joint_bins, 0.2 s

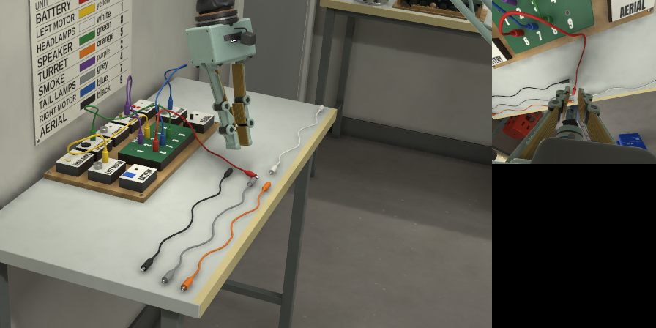R joints 23 53 72 1 75 2, 805 -321 859, -31 14 -94, -42 -91 0, 23. Torso joints 25. Camera 310 1178 1577, 27 -86 -44, -94 -34 8

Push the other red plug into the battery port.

129 135 117 130 145 127 33 128
